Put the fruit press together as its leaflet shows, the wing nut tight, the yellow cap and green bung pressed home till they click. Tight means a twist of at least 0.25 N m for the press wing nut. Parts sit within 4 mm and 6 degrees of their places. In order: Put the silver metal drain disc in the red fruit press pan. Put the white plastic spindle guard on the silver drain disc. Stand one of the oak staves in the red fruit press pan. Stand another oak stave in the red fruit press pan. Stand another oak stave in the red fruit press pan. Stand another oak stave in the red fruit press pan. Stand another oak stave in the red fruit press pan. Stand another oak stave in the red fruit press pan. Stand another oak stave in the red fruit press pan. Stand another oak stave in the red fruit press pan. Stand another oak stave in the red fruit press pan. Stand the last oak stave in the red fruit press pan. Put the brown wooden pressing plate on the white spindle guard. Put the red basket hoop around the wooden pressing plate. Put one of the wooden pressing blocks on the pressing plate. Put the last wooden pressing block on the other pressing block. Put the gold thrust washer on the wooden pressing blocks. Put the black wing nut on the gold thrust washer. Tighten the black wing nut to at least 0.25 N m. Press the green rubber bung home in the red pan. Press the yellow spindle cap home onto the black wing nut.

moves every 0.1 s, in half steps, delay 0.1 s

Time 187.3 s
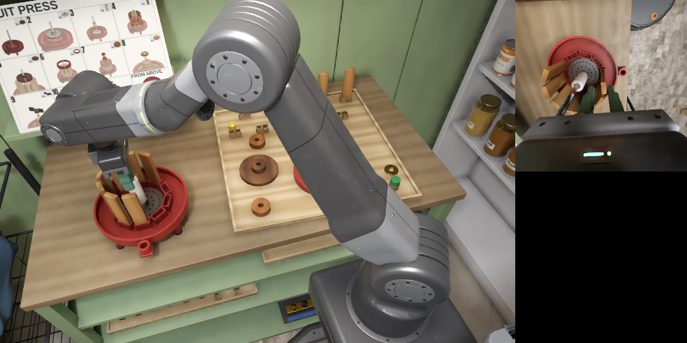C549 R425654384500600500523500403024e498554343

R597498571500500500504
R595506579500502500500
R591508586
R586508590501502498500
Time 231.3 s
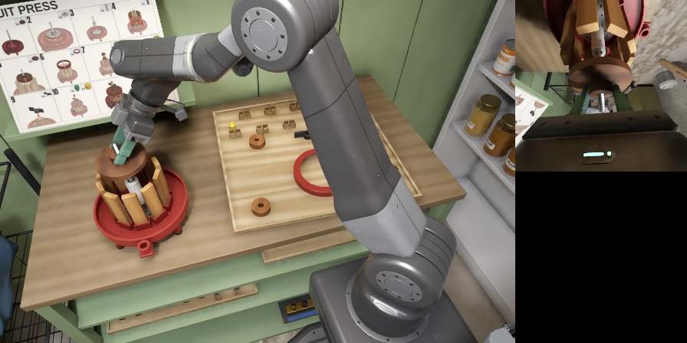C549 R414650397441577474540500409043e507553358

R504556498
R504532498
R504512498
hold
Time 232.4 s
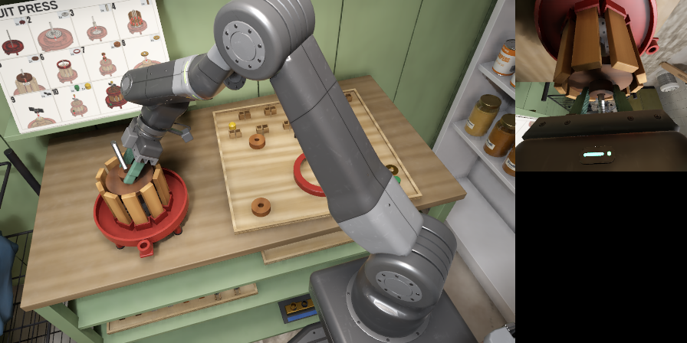C549 R415664397441577474540500409044e501558362

hold
hold
R509488501
R522472506
R541460513
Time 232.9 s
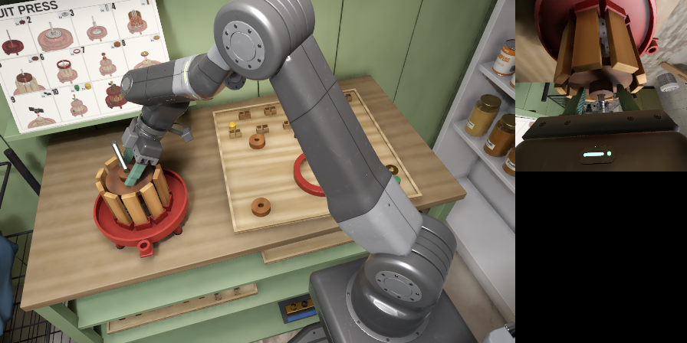C549 R415663397442577474540500409058e502558362

R560458517502500497500
R581472515504502493500
R605490515506504490500
R622504514506504485503
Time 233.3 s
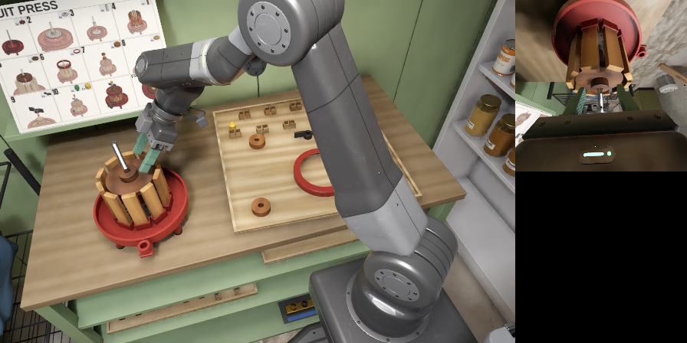C549 R427656400443578476540500408058e511552360

R627514512507504481500
R628524511508504479494
R628528508508504479500
R628530508509506477486
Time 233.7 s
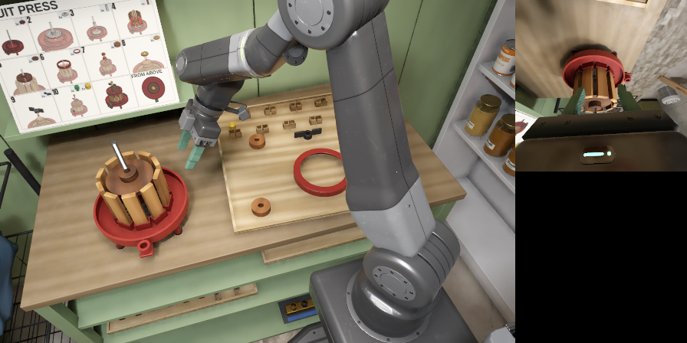C549 R454659403453586481536500407061e523545357

R628530508510506476500
R628532508510506476490
R628534508508506475500
R626536507508506475500
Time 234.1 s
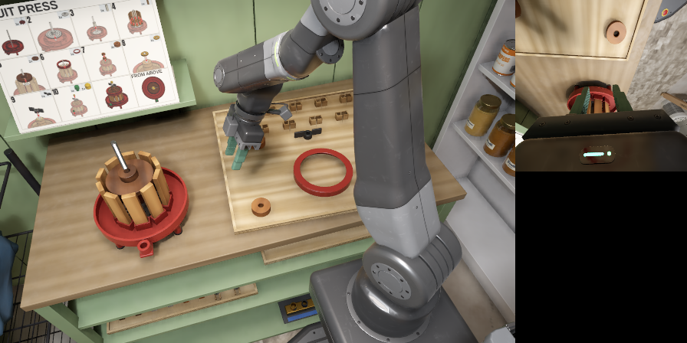C549 R482666405467594489532500405042e531542355

R626538507508506475500
R626540507507506476500
R625542509508506479500
R621544507508504479500
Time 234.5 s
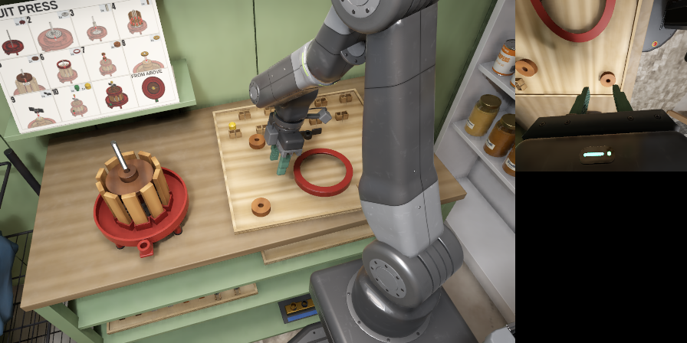C549 R510674407484599495528500404042e536541357

R620548506505504480500
R611554505505504484500
R596562506504502489500
R570560504502500492500
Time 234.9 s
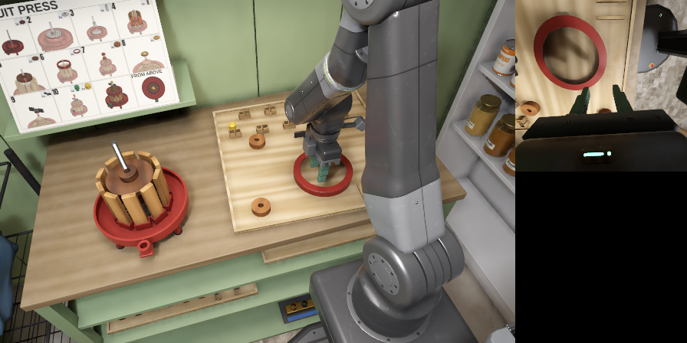C549 R535685408496600499524500403042e539544365

R536550502
R512532500
R503512499
R501502498
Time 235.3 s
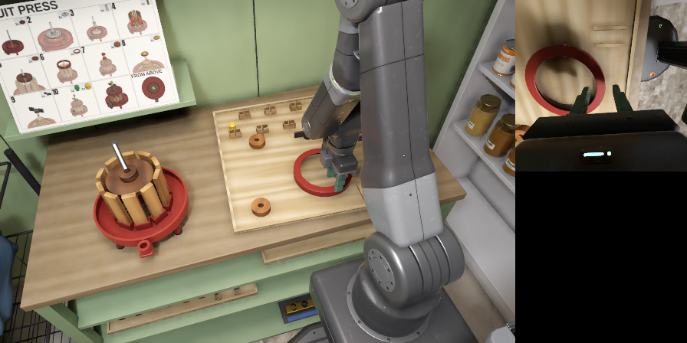C549 R545695409500600500524500403042e539550377

hold
hold
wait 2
R498500499
hold
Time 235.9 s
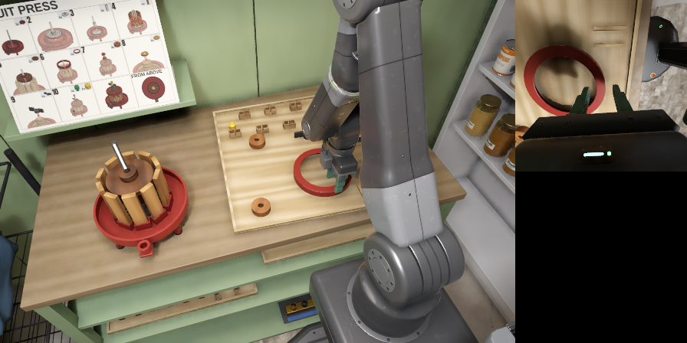C549 R545696408500600500524500403042e539550377

hold
hold
R501514498
R501528498
R500532500
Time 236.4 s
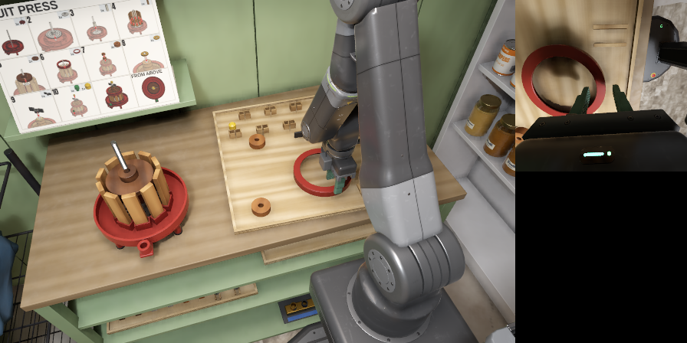C549 R545698408500600500524500403042e538551379

R499526497
R499514497
R501504498
hold
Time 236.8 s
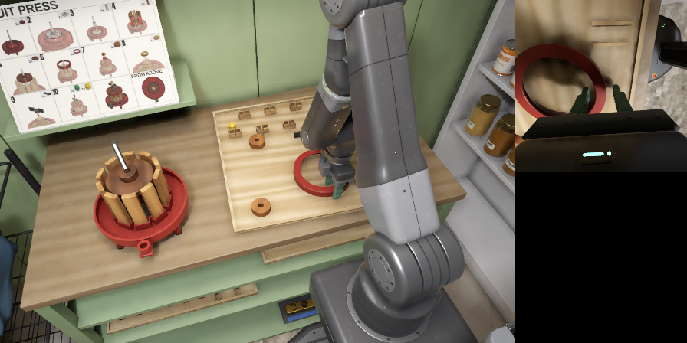C549 R544703408500600500524500403042e536555384

hold
R501498498500500500460
R501500498500500500460
R501500498500500500460
R499498497500500500466
R499498497
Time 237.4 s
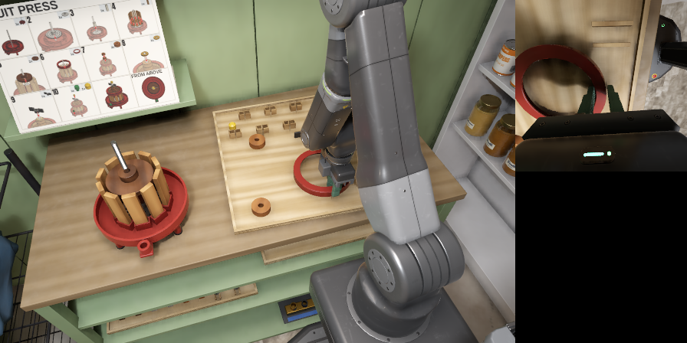C549 R545703409500600500524500403017e536555385

hold
R500494500
R497474498
R489452496
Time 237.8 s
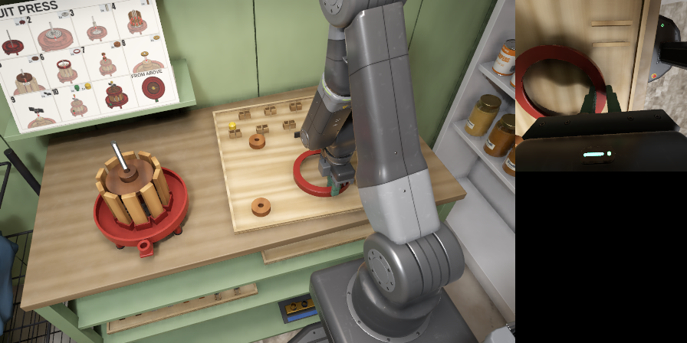C549 R544703408500600499524499403018e536555384

R463428488
R437414484
R417412479502500501500
R409416477
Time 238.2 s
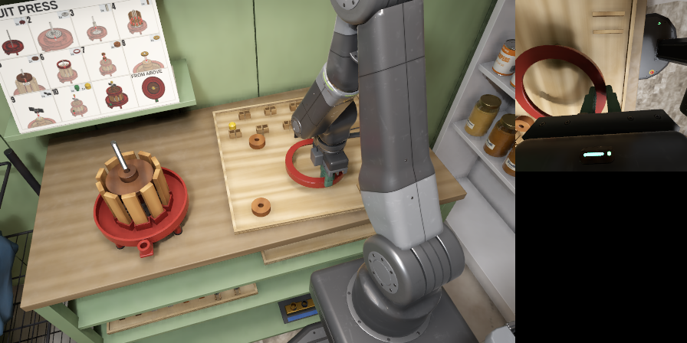C549 R537688407500600500524499403018e537546368

R403418475
R400422476
R400426473
R399426475
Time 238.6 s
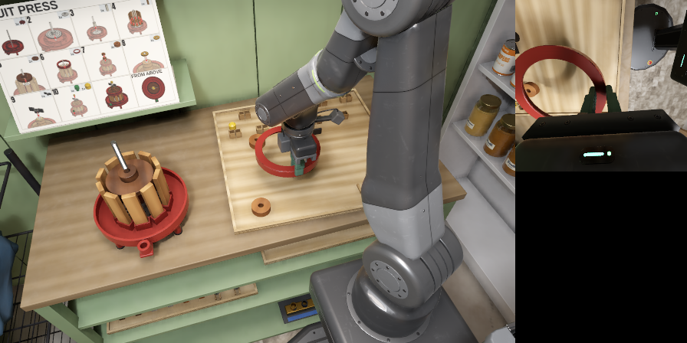C549 R516671402501600500524500403018e537539349

R397428474
R397430474
R396430476
R394432475
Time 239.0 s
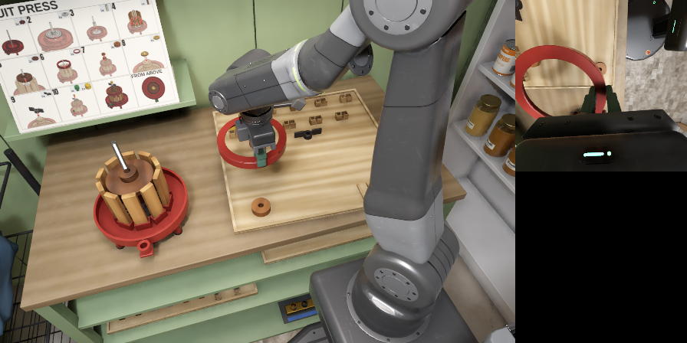C549 R493655396500600500524500403018e537537340

R394434475
R394436475
R392436474
R390440475
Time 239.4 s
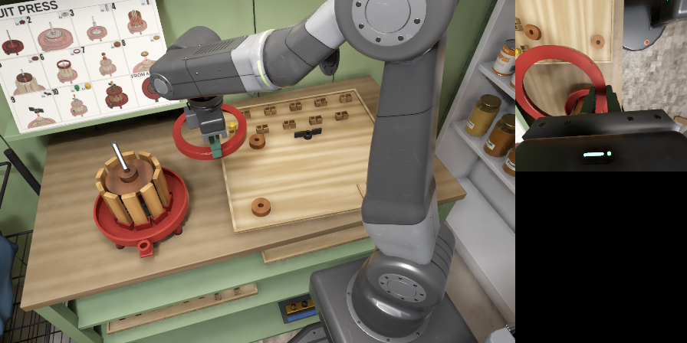C549 R470640391500600500524500403018e532538338

R390444475502502501500
R389450472
R387460471
R386474472
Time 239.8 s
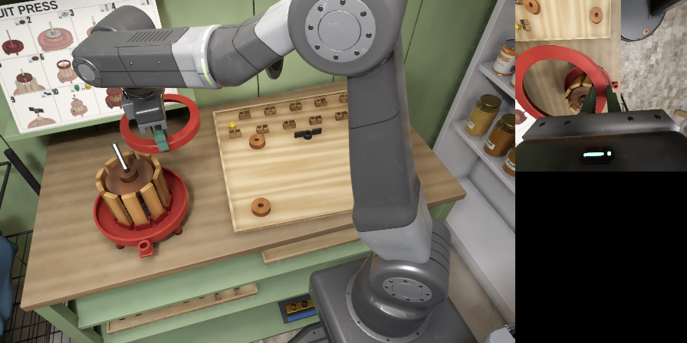C549 R445628385501600500523500403018e520542338

R400494476
R422510479
R456522488
R484528495
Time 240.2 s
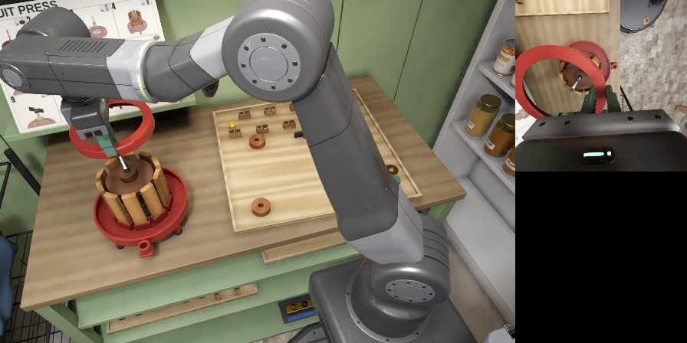C549 R422626379501600500523500403018e504550339

R500518500
hold
hold
hold
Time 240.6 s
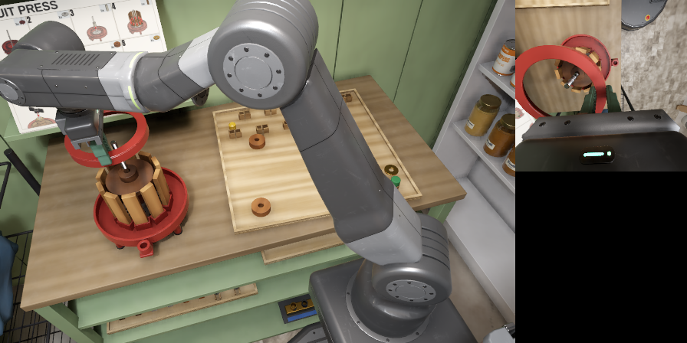C549 R420631379500600500523500403018e501551339

hold
R504496500
hold
R504496500
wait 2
R504518500
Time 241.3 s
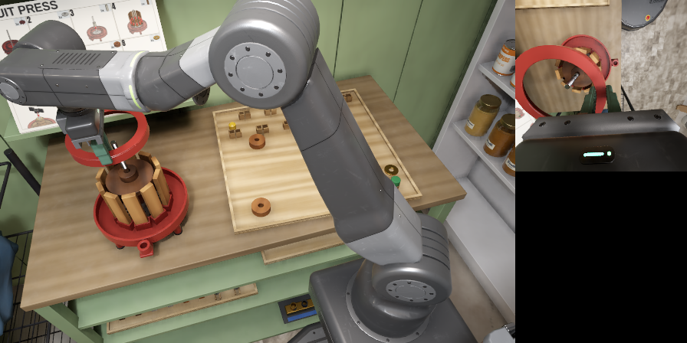C549 R420631379500600500523500403018e502551339

R505540503
R503562502
R502574501
R503582499
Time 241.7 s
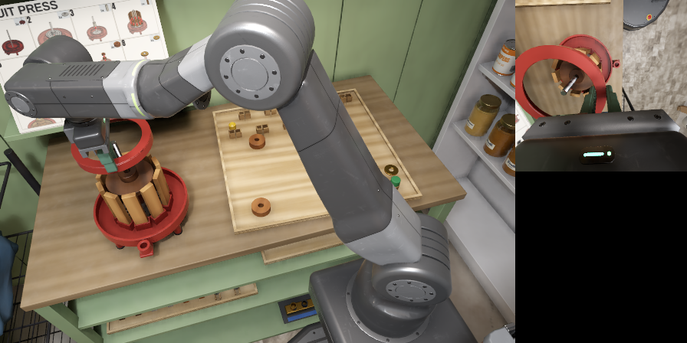C549 R421639380500600500523500403018e500552340

R503580499
R503562499
R503540499
R504518498
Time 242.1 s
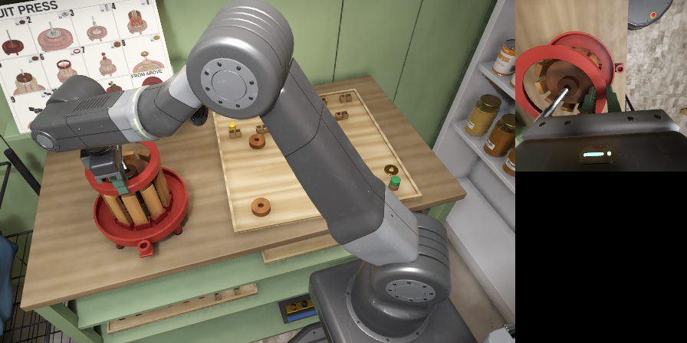C549 R420656380500600500523500403018e495556342

hold
R503496499
hold
hold
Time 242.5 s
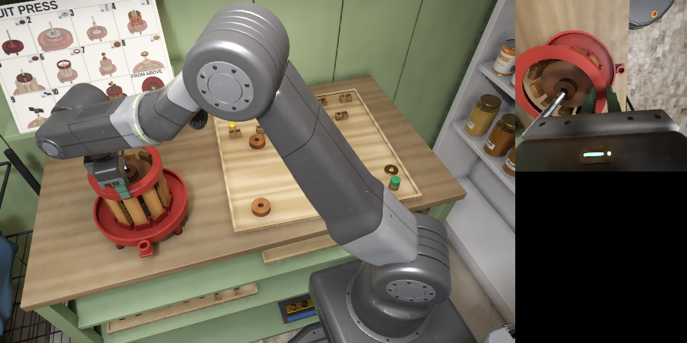C549 R421659380500600500523500403018e494557342

R503502499
R503506499
R503508499
R503508499
R503508499
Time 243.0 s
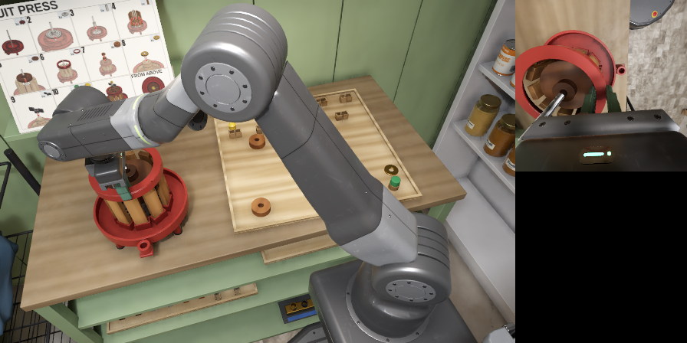C549 R421661380500600500523500403018e493557342

R503508499
R503508499
R503508499
R502508501
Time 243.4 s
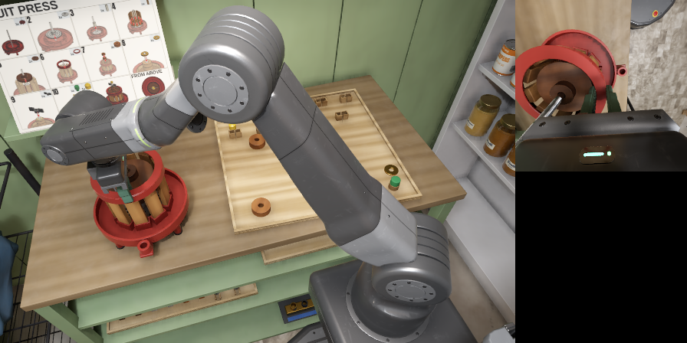C549 R421663380500600500523500403018e492558342

R503512499
R503498499
hold
hold
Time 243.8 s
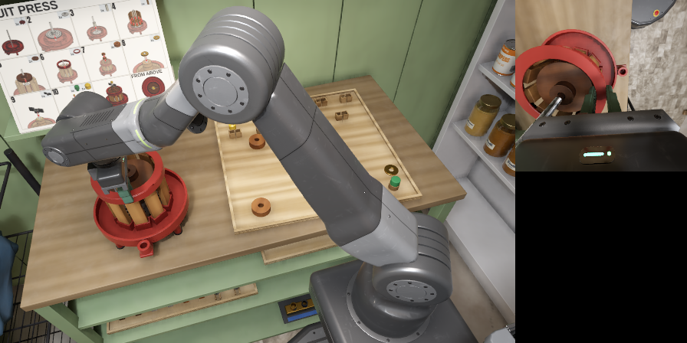C549 R421663380500600500523500403018e492558342

R503498499
hold
hold
R503486499
R501476498
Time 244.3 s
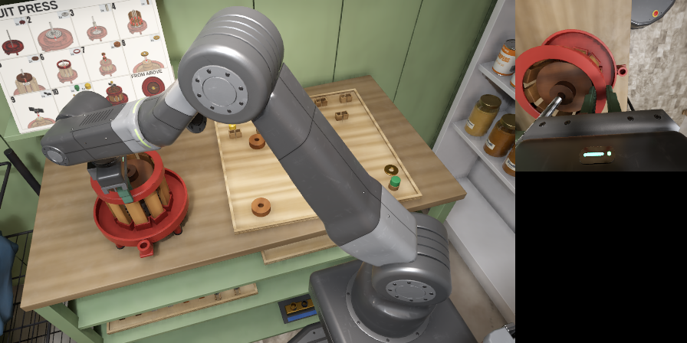C549 R421663380500600500523500403018e492558342

R501472498
R503476499
hold
R503494499
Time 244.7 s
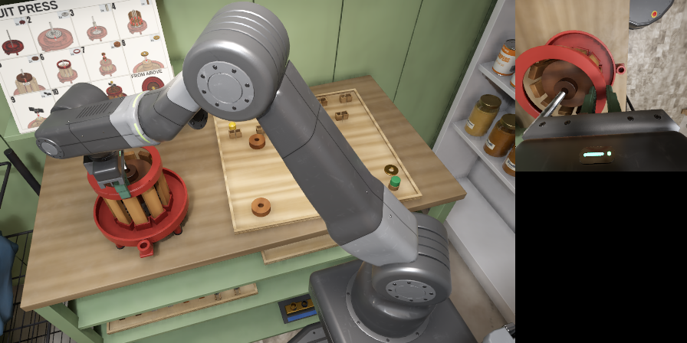C549 R421658380500600500523500403018e494557342

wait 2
R502498501
R501500503
R501504503
R502506501
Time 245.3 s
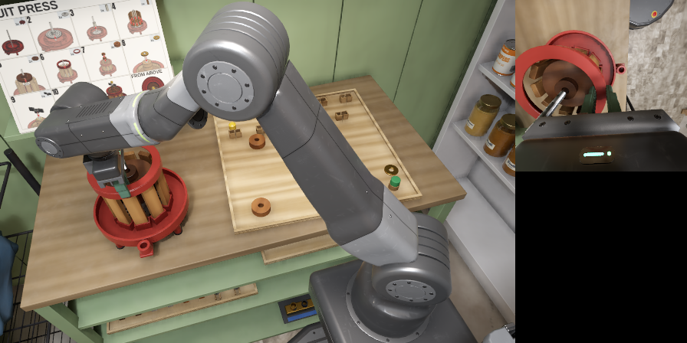C549 R420659380500600500523500403018e494557342

R503508499
R503508499
R501508498
R501508498
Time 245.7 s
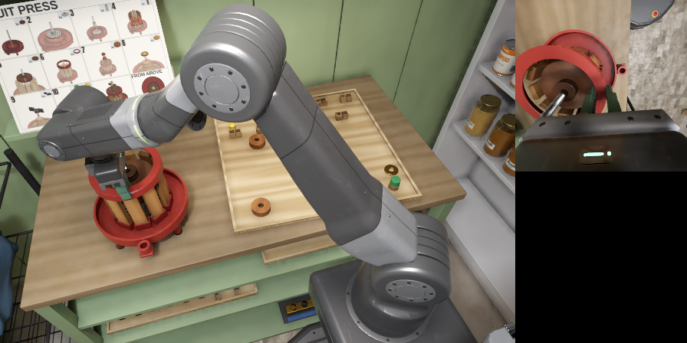C549 R420661380500600500523500403018e493558342

R503508499
R503508499
R503508499
R503508499
